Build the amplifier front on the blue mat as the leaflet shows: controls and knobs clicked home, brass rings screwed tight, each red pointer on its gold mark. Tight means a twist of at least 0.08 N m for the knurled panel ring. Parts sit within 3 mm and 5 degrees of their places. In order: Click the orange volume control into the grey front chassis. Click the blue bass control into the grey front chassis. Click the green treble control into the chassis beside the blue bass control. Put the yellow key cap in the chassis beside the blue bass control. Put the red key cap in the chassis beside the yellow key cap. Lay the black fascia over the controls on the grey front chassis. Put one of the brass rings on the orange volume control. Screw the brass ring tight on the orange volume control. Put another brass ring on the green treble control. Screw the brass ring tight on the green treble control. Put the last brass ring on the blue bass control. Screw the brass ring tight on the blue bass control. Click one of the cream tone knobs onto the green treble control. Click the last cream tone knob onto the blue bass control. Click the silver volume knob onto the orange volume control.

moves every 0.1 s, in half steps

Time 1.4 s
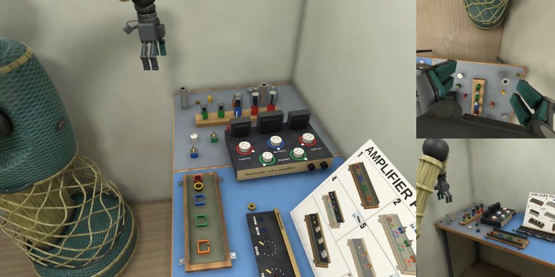C540 R447603482500600500511500599112e383507389

hold
B504500500
B516500500
B531500500
B543500500
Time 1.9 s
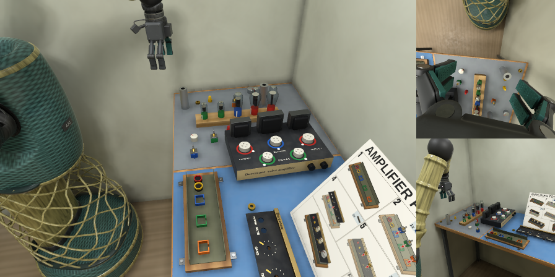C540 R457603481500600500511500599112e390507388

B551500500
B554500500
B554500500
B548500500
B538500500
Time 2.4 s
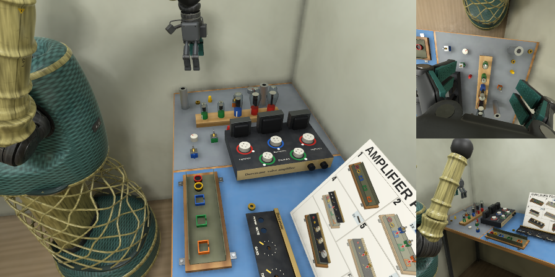C540 R485604478500600500511500599112e418507385

B525500500
B510500502
B502500513
B500500530
R502502504 B500500546
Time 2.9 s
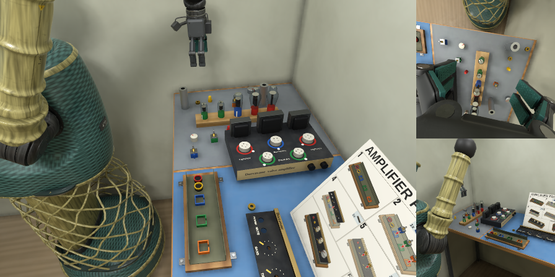C540 R487603487500600500504500600112e428507387

B499500554
R499500504 B499500552
B499500543
B500500526
R501500496
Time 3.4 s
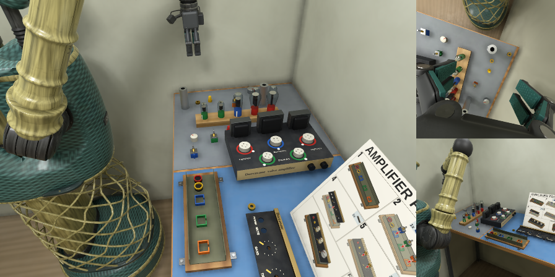C540 R480604508500600499489501599112e437507403

hold
R500498497
hold
hold
hold
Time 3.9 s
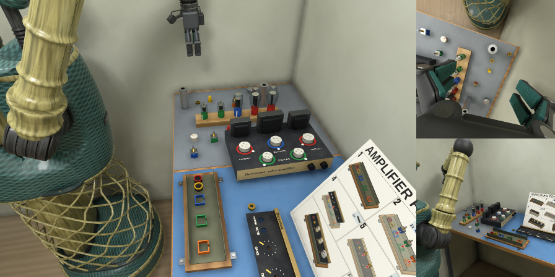C540 R480604508500600500489500599112e437507402

hold
hold
R508488500
R523480499500500500460
R550490500500502500460
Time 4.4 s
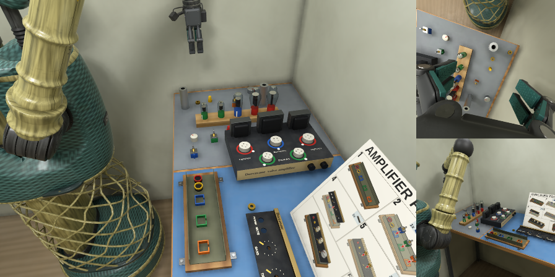C540 R483601507500600500489500599112e438507402

R576510501500504500460e539524515
R600530502500508500460e553536523
R612548502500512500472e557544530
R605568500500514500500e557548533
R591584501500516497500e555548533
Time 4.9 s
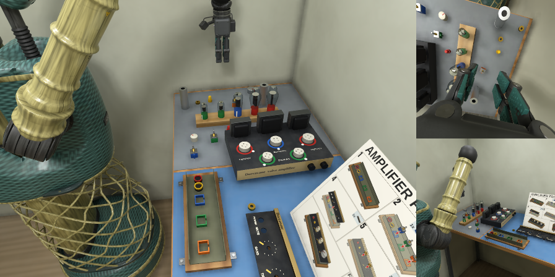C540 R511613508499600500499500600044e452517409

R571602501500516497500e550548534
R551612502501516499500e543546533
R531608502501512499500e536540529
R517596500500508497500e529532525
R506580500500506497500e522526521
